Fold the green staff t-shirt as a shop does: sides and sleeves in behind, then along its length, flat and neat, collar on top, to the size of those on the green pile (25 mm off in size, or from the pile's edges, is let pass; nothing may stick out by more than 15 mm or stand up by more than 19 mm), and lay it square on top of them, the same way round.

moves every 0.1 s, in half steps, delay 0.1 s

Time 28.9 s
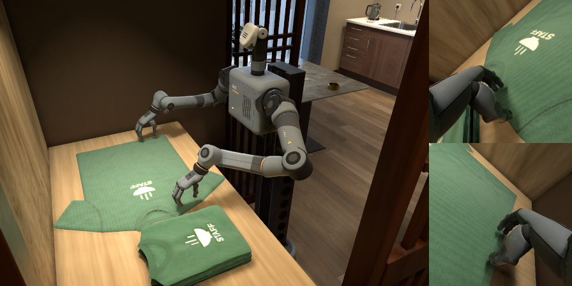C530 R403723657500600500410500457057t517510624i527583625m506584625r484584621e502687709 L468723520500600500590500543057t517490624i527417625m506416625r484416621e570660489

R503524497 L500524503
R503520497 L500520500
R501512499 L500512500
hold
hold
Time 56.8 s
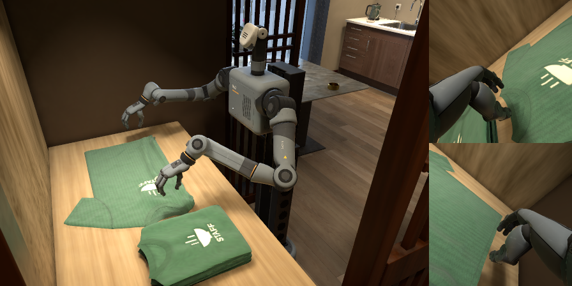C530 R382703647489599495410488458047t517516624i526579625m506580625r484580621e480678706 L447702510488599495590513542046t517484623i526422624m506421624r485421621e557685503

R425484463503500494500t500499500i500499500m500499500r500499500 L423486465504500493500r500501500
R428486465503500494500 L425488468504500493500t500499500i500501500
R430486464503500494500t499500500m500499500r500499500 L428486468503500494500t500499500m500499501r500501500
R435488469503500494500 L434488471503500494500m500500501
R443488471503500494500r500499500 L441490475503500494500t500499500i500501500m500501500
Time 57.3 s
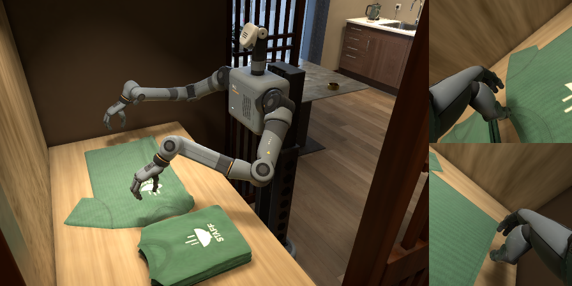C530 R362699637496600498410496457046t517516624i526578625m506578625r485578621e460672690 L427699501496600499590504543046t517485624i526422625m506421625r485422621e535677504

R450490475501500496500 L450490477501500496500
R458490480503500497500 L458492480500498497500
R476494488 L474496489
L491498497500500500500
hold
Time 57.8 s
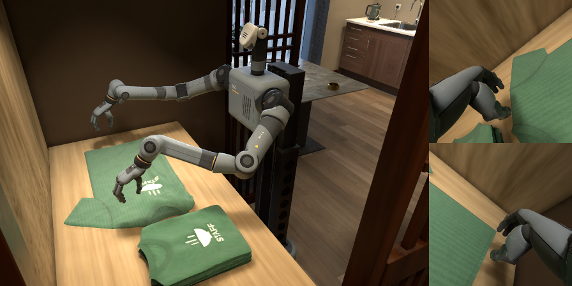C530 R351697632500600501410501457045t516516624i526578625m506577625r485578621e453667680 L416697496500600500590500543045t517484624i526423625m506422624r485422621e525672506

hold
hold
hold
R499502499
R499502499
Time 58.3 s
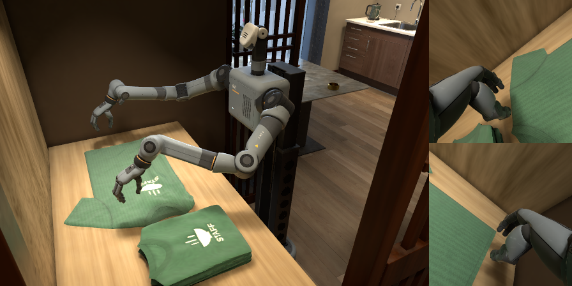C530 R352697632500600500410500457045t516516624i526578625m506577625r485578621e453667680 L416697496500600500590500543045t517484624i526423625m506422624r485422621e526672506

L500500500
hold
hold
hold
B507500500
B517500500
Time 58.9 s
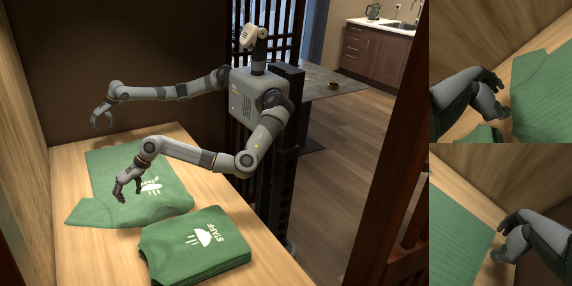C530 R351697631499600500410500457045t516516624i526578625m506577625r485578621e452667679 L415697496500600500590500543045t517484624i526423625m506422624r485422621e525672506

B522500500
B517500500
hold
hold
hold
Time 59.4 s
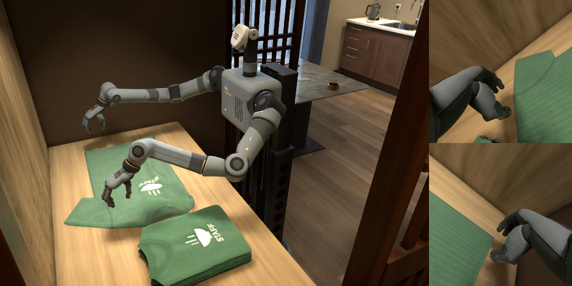C530 R343698627500600501410501457045t516516624i526578625m506577625r485578621e446667676 L407698492501600500590499543045t517484624i526423625m506422624r485422621e519672503

hold
hold
hold
hold
hold
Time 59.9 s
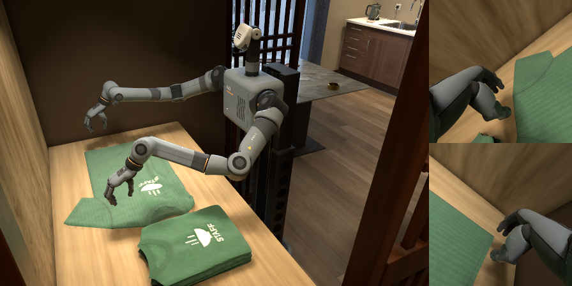C530 R344698628500600501410500457045t516516624i526578625m506577625r485578621e446667676 L408698492500600500590500543045t517484624i526423625m506422624r485422621e519672503

hold
hold
R500504500 L500504500
R499518499e500514500 L497518497e500514500
R499532499e500530500 L499532499e500530500
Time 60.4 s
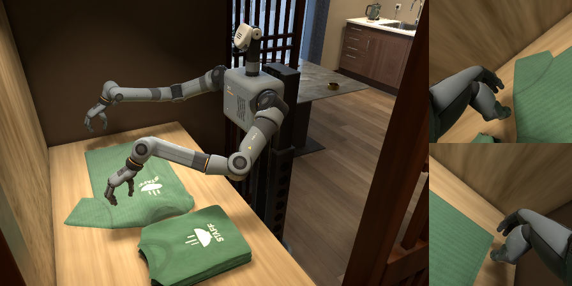C530 R345699628500600500410500457045t516516624i526578625m506577625r485578621e446668676 L409699493500600500590500543045t517484624i526423625m506422624r485422621e519673503

R500544500e500542500 L500544500e500542500
R500550500e501546499 L501550501e501546501
R500546500e501544499 L501546501e501544501
R500540500e500540500 L500540500e500540500
R500536500e499538501 L500538500e500538500
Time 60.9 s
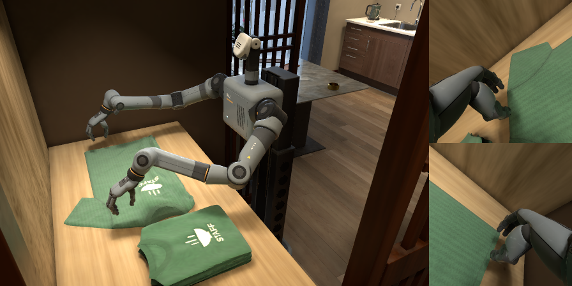C530 R345711628500600500410500457045t516516624i526578625m506577625r485578621e446680676 L409711493500600500590500543045t517484624i526423625m506422624r485422621e519684503

R500538500e500538500 L501538499e500540500
R500534500e500538500 L501534499e499538499
R500524500e499534501 L500524500e497532497
hold
hold
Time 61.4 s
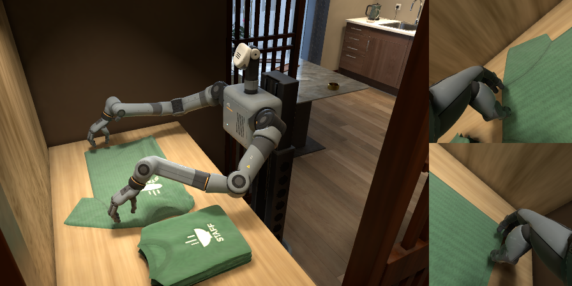C530 R344719628500600500410500457045t516516624i526578625m506577625r485578621e446688676 L409719493500600500590500543045t517484624i526423625m506422624r485422621e519693503

hold
R503502500
hold
R500504500 L500504500
R501510501 L500510500
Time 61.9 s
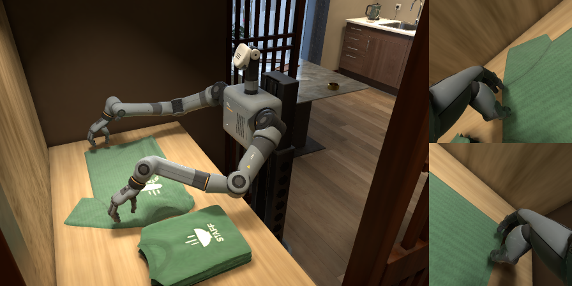C530 R345719628500600500410500457045t516516624i526578625m506577625r485578621e446688676 L409719493500600500590500543045t517484624i526423625m506422624r485422621e519693503

R503516503 L501516501
R506522503 L501520501
R506526503 L501524501
R504526504 L501526501
R503524503499500499500 L500524503
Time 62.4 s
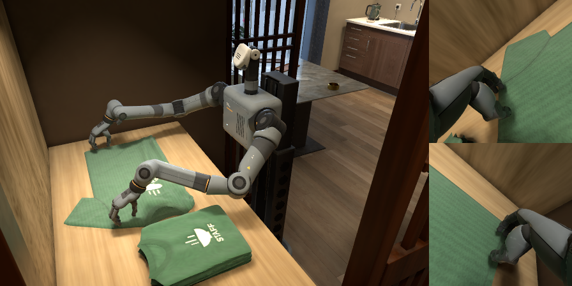C530 R346725629500600500410500457045t516516624i526578625m506577625r485578621e448691677 L409724493500600500590500543045t517484624i526423625m506422624r485422621e520695504

R503522503 L499520501
R504520501 L500516500
R503514500 L501512501
R500508500 L501510501
R500504500
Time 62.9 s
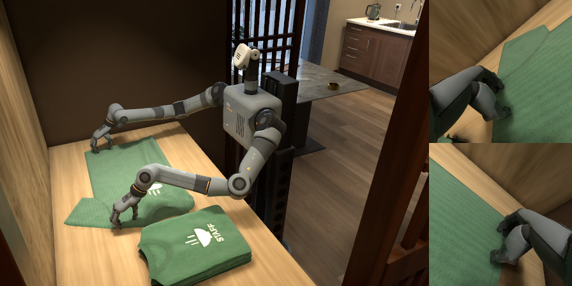C530 R346729629500600500410500457045t516516624i526578625m506577625r485578621e449692677 L409728493500600500590500543045t517484624i526423625m506422624r485422621e520696504

Rt501500500
hold
hold
Ri500499500
hold
R500504500 L500506500t500501500
R500506500
hold
Lm500500501
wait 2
Rt500501500r500497500 Lt500499500i500501500m500501500r500504500
Rt500506500i500496500m500498500r501494500 Lt500494499i500504499m500502499r501507500
R500506500t501511498i499493499m500497499 Lt501489498i500506499m500504499
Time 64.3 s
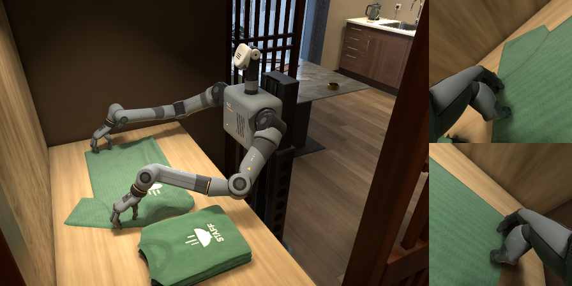C530 R346729629500600500410500457044t517517623i526577625m506577625r485576621e449692677 L409728493500600500590500543044t517483624i526423625m506423625r485424621e520696504

Rt501514498i499492499m500496499r500496500 Lt501488498i499507499m500504499
R500506500t501514497i499492498m500495499r500497500 L500506500t501486498i499508499m500505499r500502500
Rt500508499i500494499m500495500r500496500 Lm500504499r500503500
Rt500502500i500497500r500496500 L503504500t500496500m500504500r500504500
R501504501t500498501r500496500 Lt500500501r500504500
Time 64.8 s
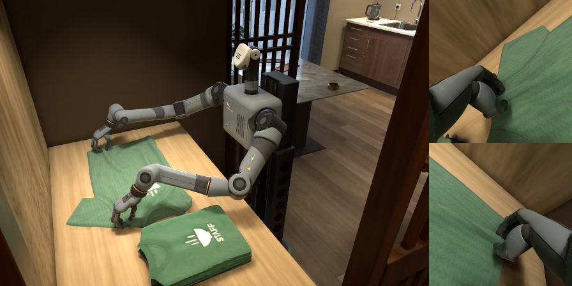C530 R346729629500600500410500457020t518532621i525567623m506570623r485569621e449693677 L409728494500600500590500543020t518467621i525432623m506429623r485431621e520697504

Rm500499501r500496500 Lt499503501i500501501m500502501r500504500
Rt500496502i500500501 L501504501t499504501i500500501r500503500
Lr500503500
Lt499503501r500501500
R501506501t499497501r500503500 Lt499504501i500499500r500497500
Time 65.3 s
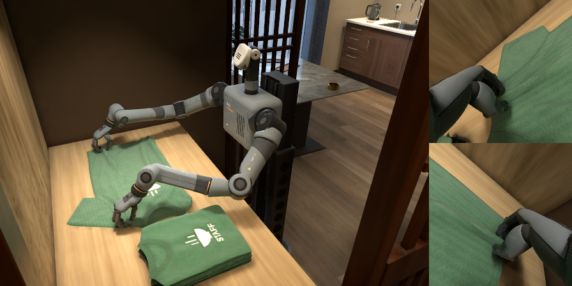C530 R347729629500600500410500457022t518529623i525567625m506569624r486564621e449693678 L410728494499600500590501543021t517470622i525433624m506432624r486436621e521697504

Rm500498500 Lt500501500i500500501r500500499
R503506503t499496500 L503506500t500496500i500502500m500501500r500501500
Rt499498500i500499500r500499500 Lt500495499i500503499
Rt500501500r500496500 Lt501489497i499507498m500503499r500502500
Rt501507499i500496499m500499500r500495500 L501506501t501488496i499508498m500504499
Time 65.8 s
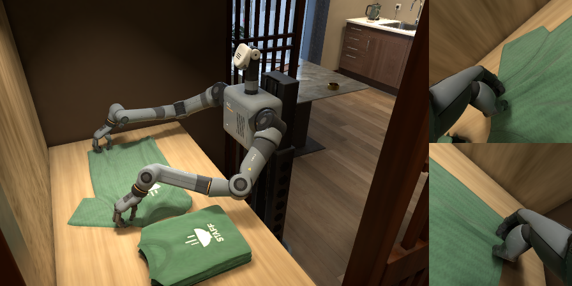C530 R347729629500600500410500457023t517528623i525567625m506568624r486566621e449693678 L410728494499600500590500543015t517466622i525435624m506433624r486436621e521697504

Rt501513497i499493498m500497499 Lt501491498i500505499
Rt501514496i499492498m500496499 Lt500497500r500501500
Rr500499500 Lm500502500r500502500
R501504501t501508497i500494498m500497499r500499500 Lt500497499i500503500m500503500r500502500
Rt501506498r500498500 Lr500502500
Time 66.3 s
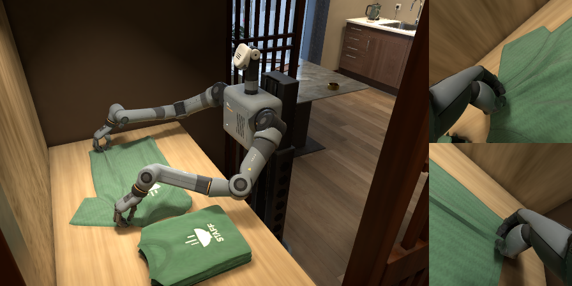C530 R347730630500600500410500457002t518542619i525559623m506563623r486562621e449693678 L410728494500600500590500543003t518458620i525440623m506437623r486439621e521697504

Rt501511496i499493498m500496499 L503504500t501491496i499507498m500504499r500502500
R501502501t501511496i499492498m500496499 Lt501491497m500504499r500502500
Rt502517492i499488496m500494498r500499500 Lt502486494i499510497m500505499
Rt502516493m500495499r500498500 L503504500m500504499r500501500
Ri499487496 Lt502486494i499511496m500504499r500502500
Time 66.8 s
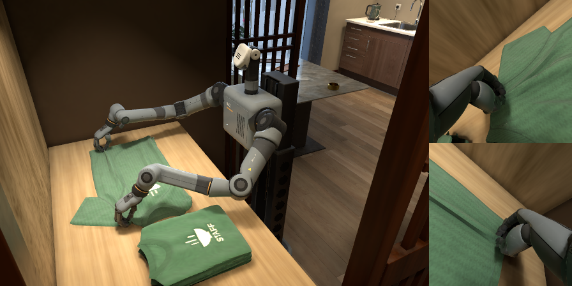C530 R348730630500600500410500457000t518546619i525559623m506558622r486559621e450693679 L410728494500600500590500543000t518455619i525441623m506441623r486441621e521697504

Rt503517492i499485495m500496499r500498500 Lt503483492i499513495m500505498
R501504501t503518491i499484494m500495499r500498500 Lt503483492i499514495r500502500
Rt503520490m500495498r500497500 L501504501t503481491i499516494m500506498
R501504501i499483493m500494498 Lt503481490r500501500
Rt503520490 Lt503480490i499517493m500506498r500502500
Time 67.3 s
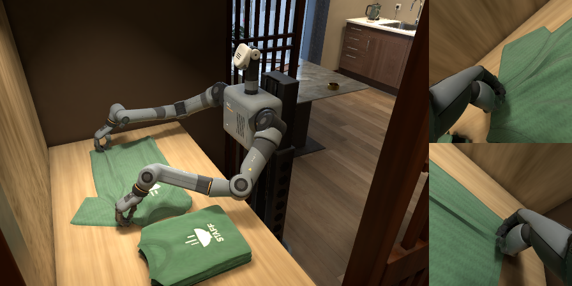C530 R348729630500600499410500457000t518546620i525559624m506557623r487556621e450693679 L411728494500600500590500543000t518454620i525441624m506443623r487444621e522697504

Rr500499500 Lm500507498
Rt503521489r500499500 Li499518493
Lt503480489
Ri499482493 Lt503479489r500501500
Lm500507497
hold
Rm500493498 Li498519493
Rr500499500
Lt503478489r500501500
Ri498482493 L503506500m500508497
R503498503 L504500501t504477488i498519492r500501500
R507490504t504522489m500493497 L507492501r500501500
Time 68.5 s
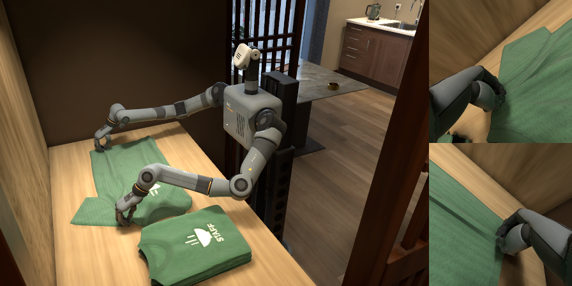C530 R348729630500600499410500457000t517546620i525558624m506556623r487554621e450693679 L411728494499600500590501543000t517454621i525442625m506444624r487447621e522697504

R513478507i498481493r500499500 L514482505r500501500
R520468511t504523488i498481492 L523472508i498520491
R526464513m500492497r500499500 L527464509m500508496
R526464513t504524488r500499500 L529464510
R524466515 L526466511
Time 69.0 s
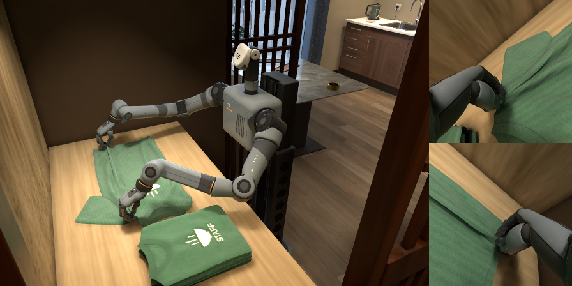C530 R352723632500600500410500457000t517546621i524558625m506556624r487553621e452693684 L415722496500600500590500543000t517454621i524442625m506444624r487448621e525697502

R526468513i498480491m500492496r500499500 L526468511
R526468513t504524487 L526466511
R526468513501500499500 L527466509
R524466515 L527466509
R524468512 L526468511
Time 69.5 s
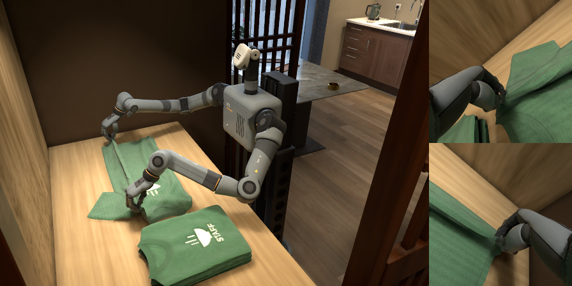C530 R359714636500600500410500457000t517546621i524558625m506556624r487552621e455691690 L422713499500600500590500543000t517454621i524442625m506444624r487448621e529697500

R516476509 L519478507
R507490504
hold
L499500501
hold
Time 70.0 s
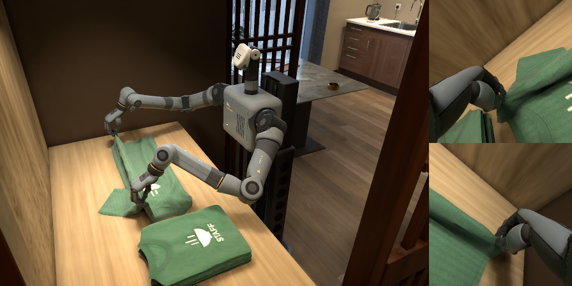C530 R362710638500600500410501457000t517546621i524558625m506556624r487552621e457690693 L426709500500600500590500543000t517454621i524442625m506444624r487448621e530697499

hold
hold
hold
hold
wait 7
R509490505 L509490503
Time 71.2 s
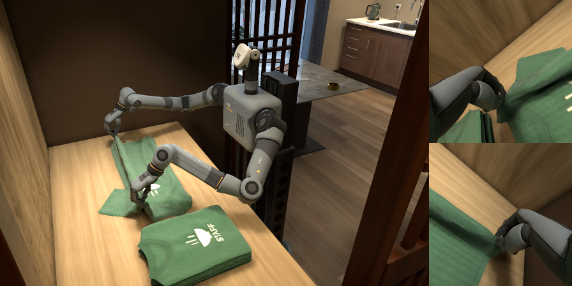C530 R362710638501600500410501457000t517546621i524558625m506556624r487552621e456690693 L426709500500600500590500543000t517454621i524442625m506444624r487448621e530697499

R517480508 L517480505
R523472511 L524472509
R526468513 L527468512
R530468515 L530466512
R532464516 L532464513e511490488
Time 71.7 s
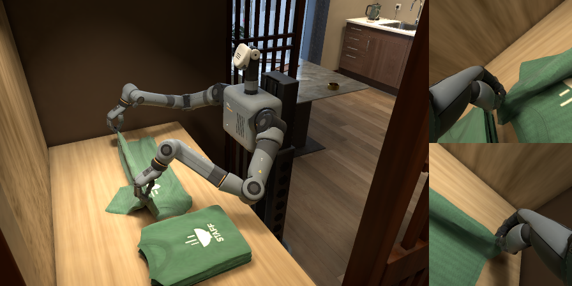C530 R368703641500600500410500457000t517546621i524558625m506556624r487552621e459689698 L431702503500600500590500543000t517454621i524442625m506444624r487448621e533696497

R533460517 L534462513
R534458516 L536460515
R536458517 L537458516
R537456519 L539456517
R537456519 L539456517
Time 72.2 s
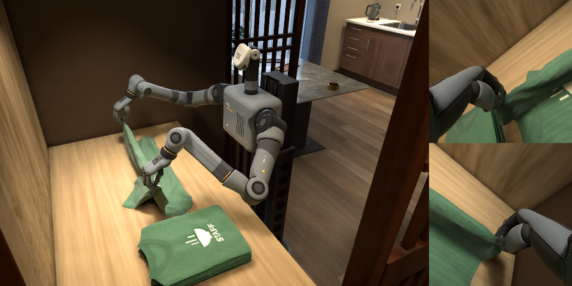C530 R376694645500600500410500457000t517546621i524558625m506556624r487552621e462687702 L440693506500600500590500543000t517454621i524442625m506444624r487448621e535695495

R537456519 L537456516e507478484
R536456517 L537456513e512462476
R536458517 L537456513e518458473
R533460517 L536458515e518458475
R530464518 L533462515e516458477
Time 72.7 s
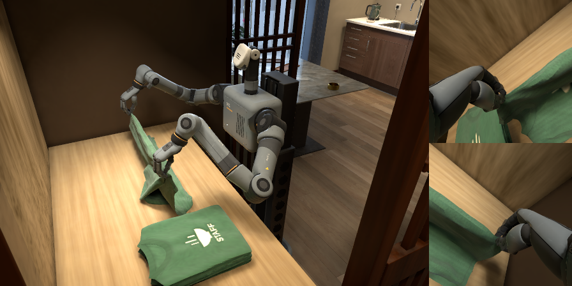C530 R387681650500600500410500457000t517546621i524558625m506556624r487552621e466684707 L451680511500600500590500543000t517454621i524442625m506444624r487448621e539686489

R527466515 L529466513e518458478
R526468513 L527468512e519458480
R523470511 L524472509e518458484
R519478509 L520476508e519462485
R511486505 L510486504e515474490
